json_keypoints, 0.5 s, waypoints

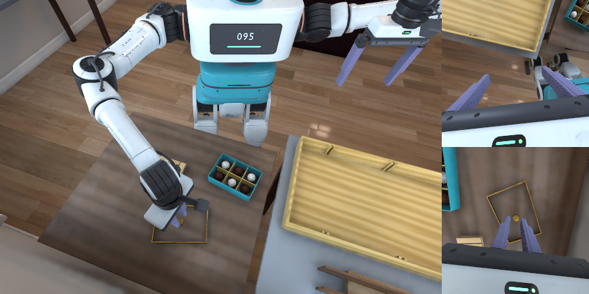R 577 -203 67, -1 1 -100, 85 -52 -1, 25. L 280 329 309, 0 0 -100, 0 -100 0, 128. Base. Camera 774 -105 735, -55 4 -84, 4 100 2
{"right": {"points": [577.5, -203.4, 187.2, 557.5, -190.9, 67.4, 595.7, -214.2, 67.0]}, "left": {"points": [279.8, 329.5, 429.0, 279.9, 255.3, 309.1, 279.7, 403.3, 308.9]}, "base": [0.0, 0.0, 0.000]}

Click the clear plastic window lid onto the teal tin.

{"right": {"points": [578.6, -203.9, 179.2, 559.4, -191.8, 59.3, 597.6, -215.2, 59.2]}, "left": {"points": [279.8, 329.5, 429.0, 279.8, 255.3, 309.1, 279.6, 403.3, 308.9]}}
